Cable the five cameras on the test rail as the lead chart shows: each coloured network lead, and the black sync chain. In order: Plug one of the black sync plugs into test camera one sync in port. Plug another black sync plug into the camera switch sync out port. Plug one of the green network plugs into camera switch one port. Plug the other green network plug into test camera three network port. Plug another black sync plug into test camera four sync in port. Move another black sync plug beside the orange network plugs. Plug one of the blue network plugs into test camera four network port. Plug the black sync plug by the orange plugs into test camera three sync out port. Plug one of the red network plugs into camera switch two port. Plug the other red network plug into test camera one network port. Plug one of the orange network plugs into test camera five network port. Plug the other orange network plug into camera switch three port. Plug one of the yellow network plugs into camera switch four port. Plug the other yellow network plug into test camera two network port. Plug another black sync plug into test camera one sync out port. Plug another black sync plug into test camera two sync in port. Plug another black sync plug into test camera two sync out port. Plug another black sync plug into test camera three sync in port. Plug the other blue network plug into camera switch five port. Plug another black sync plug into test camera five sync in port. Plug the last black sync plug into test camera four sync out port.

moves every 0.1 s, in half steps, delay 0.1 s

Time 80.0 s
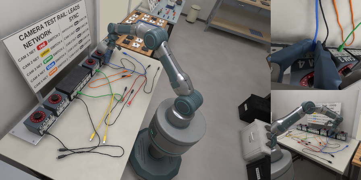C548 R478700482484593466469463412012e551609439

hold
hold
R499500497
R502500496500500500510
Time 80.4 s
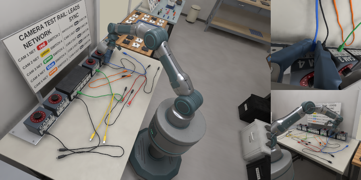C548 R478700482484593466469463412012e551609439

R502500496500500500505
hold
hold
R503496499
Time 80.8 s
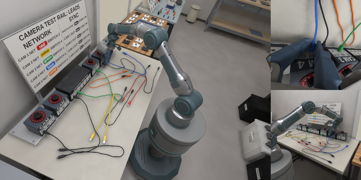C548 R478701482484593466469463412017e551608439

R503482499
R507468495500498500517
R530458482500490500500
R557456469500478500500
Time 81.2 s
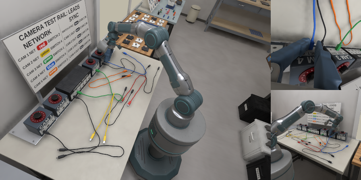C548 R479697482484593466471463412025e551607439

R581470454501456498500
R594488446502438496500
R595500444503430495500
R593504447503430495500
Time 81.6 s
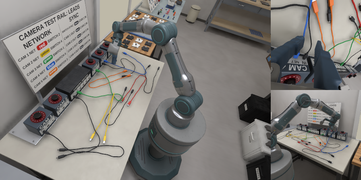C548 R496692472498593464503464407034e558596432

R588512449502436496500
R580520452502446496500
R557530465502464496500
R534534477502482496500
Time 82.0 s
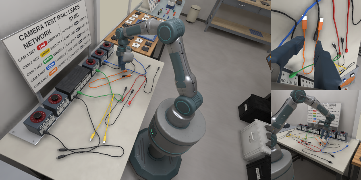C548 R514696461514594469542466416034e563587425

R517524489501492498500
hold
hold
hold
R480500494500500500473
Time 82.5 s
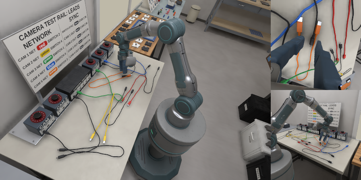C548 R517700460516594470546466418034e563586424

R459504488500498500500
R443506484
R443508484500498500500
R460520481500498500500
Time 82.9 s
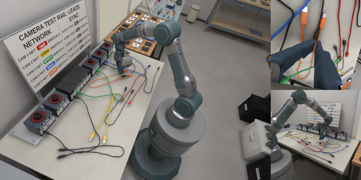C548 R509701458517594470547466419004e558590424

R481530481500498500506
R496520486
R502504492499500502512
R505498494
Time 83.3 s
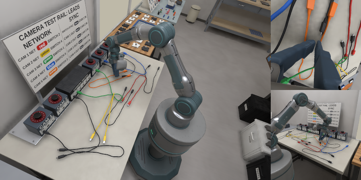C548 R503707455518594470548465419006e553593424

R505498496
hold
hold
R504498497
R505502496
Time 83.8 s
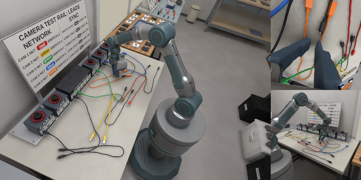C548 R503707454518594470548465420016e553593423

R503504495
R502506496
R504508497
R505510496
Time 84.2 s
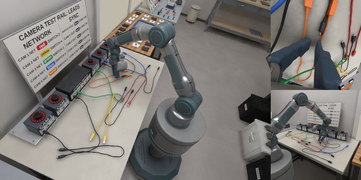C548 R504708453518594470548465420016e553593424

hold
R502504496
hold
hold
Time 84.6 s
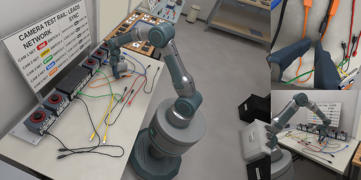C548 R504710453518594470548465420015e553593424

hold
R505498487
R510500476
R516498486
R524498501
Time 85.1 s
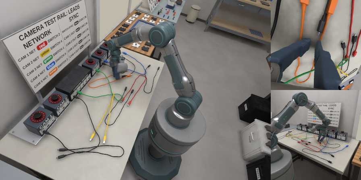C548 R505710451517594470548465419016e553592422

R527498512500500500500
R528498515
R527498517
R528498515
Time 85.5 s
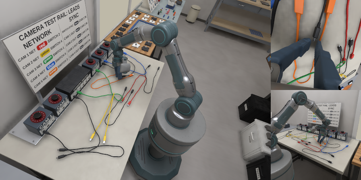C548 R510710453518594470548465419016e556591423

R527498514
R527498514
R527498514
R525498513
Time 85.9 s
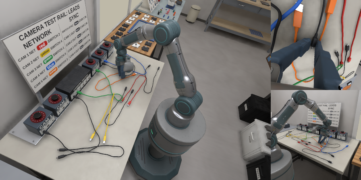C548 R515710456517594470548465420016e559590425

R516500508
R505502503
R503504499
hold
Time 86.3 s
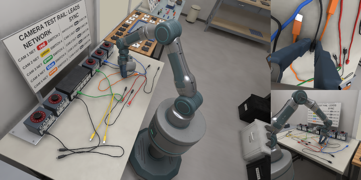C548 R518710458517594470548465420016e560590426

hold
R503502499500500500484
hold
hold
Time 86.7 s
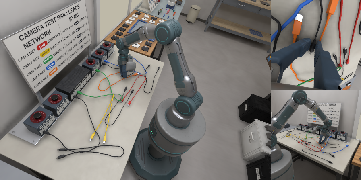C548 R518710458518594470548465420016e560590426

hold
hold
hold
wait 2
R502484501
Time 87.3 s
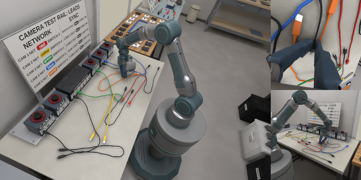C548 R518710458518594470548465420011e560590426

R499462502
R496438500502506501500
R486424497502518501500
R459422496504536502500
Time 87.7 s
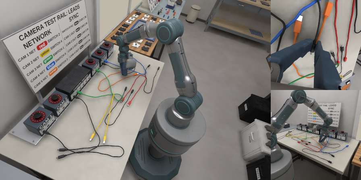C548 R518703459517594470547466418011e562587424

R430434495505552503500
R410460495505560503500
R403482496507564504500
R399502499508564502500
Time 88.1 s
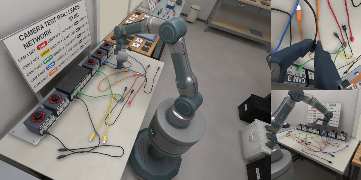C548 R504690458505595470515470406011e563585421

R399514499508560502500
R409532502505546503500
R427544505504532502500
R452548506503516504500
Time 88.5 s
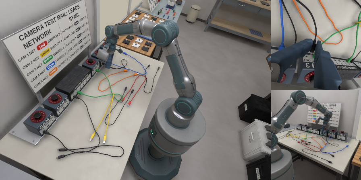C548 R482693459494597475475475407011e554591421

R475542505503506504500
R492524503
hold
R501498498
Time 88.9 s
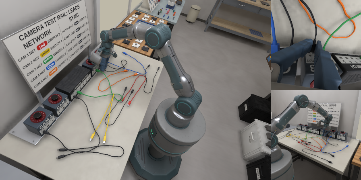C548 R475702460491597477467475409011e549596423

hold
hold
R498498499
R496496500
R493496501
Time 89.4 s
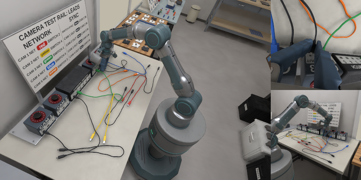C548 R475702460491597477468476409011e549597423

R492496503500498500500
R492496503
R492498503500500500500
R490496502
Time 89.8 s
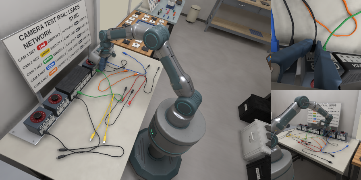C548 R473702461492597477468475408011e547599424

R489494503
R486496504
R484496505
R501498498500500500500
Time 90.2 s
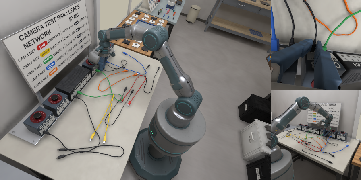C548 R472702461493597476468475409011e546600425

R501498498501500503500
hold
hold
hold
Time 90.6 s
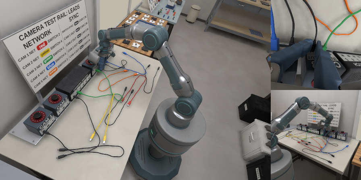C548 R472702461492597476468475409011e547600425

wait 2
R498496499503500504500
R493498501503500508500
R490498502503500511500
R489498503505500512500
R487498502505500512500
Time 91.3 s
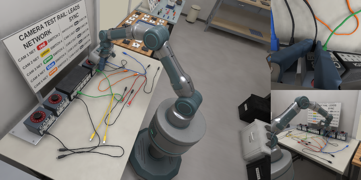C548 R472702461489597477469475408011e547599424

R487498502504500509500
R487498502503500504500
R487496502499500497500
R487494502497500492500
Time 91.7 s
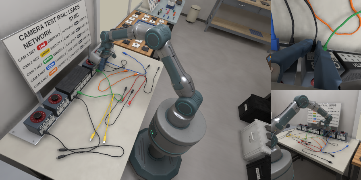C548 R472702461486597479469476408011e548597424

R490494502497500492500
R490494502497500492500
R496496500497500494500
R496496500500500500500
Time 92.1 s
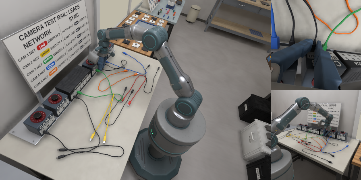C548 R471701462494597476467476409011e545601425

R493498501503500508500
R493500501
R493498501502500505500
hold
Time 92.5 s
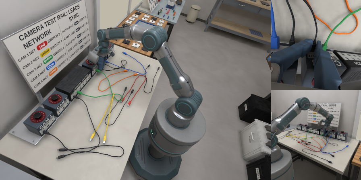C548 R471701462493597476468475409011e545601425

hold
R496498500
R498498499503500504510
R499498497501500503504
hold
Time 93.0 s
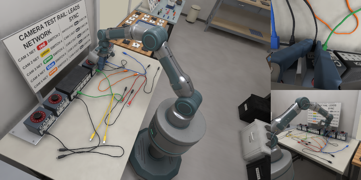C548 R471701462492597477468476408014e546600425

hold
hold
hold
R503494499
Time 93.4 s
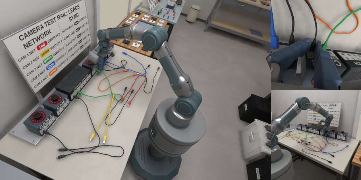C548 R470701461492597477468475408015e546600425

R503482499
R505468496502498501519
R522456480500492500500
R543454457498482499500
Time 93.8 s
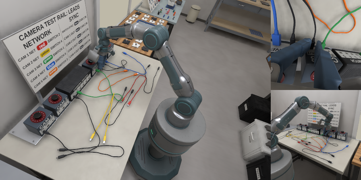C548 R471697461492597477469476408015e547599424

R560466432497462501500
R570482415497444501500
R572494411496436500500
R568498414494432499500
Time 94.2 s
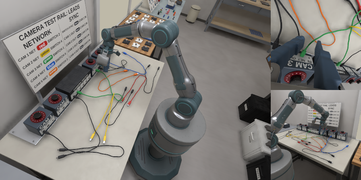C548 R484692446499597474500474403034e555588416

R564500421495432497500
R562500424495432497500
R562500424495432497500
R565500424496432495500
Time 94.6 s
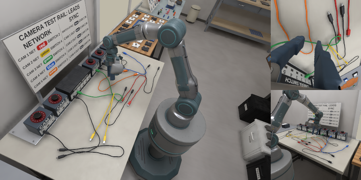C548 R498692429513596474547471417034e559581407

R567500420496432495500
R568502418496432495500
R567510420497442496500
R560520430497454496500
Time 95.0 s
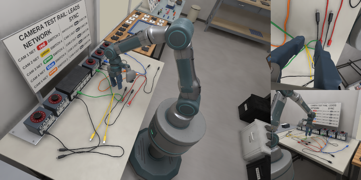C548 R512693412527595482581468451034e564575397

R544528451499470497500
R526532473499486497500
R513522489
hold
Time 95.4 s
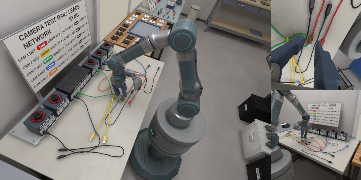C548 R520700403531594487588466467034e566573391

hold
hold
R509500518500502500485
R515502535502506501500
R522510543502510501500
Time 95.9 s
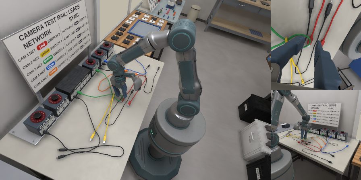C548 R520700404531594486588466466034e566574392

R522518539502512501500
R520526522501508498500
R516530504501504498500
R510524494
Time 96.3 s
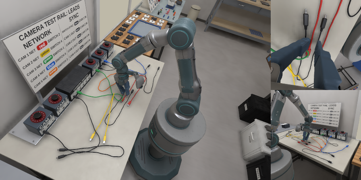C548 R525704412530594484585466460019e565575396

R507514495
R506510497502500501500
R504508497
R495504497
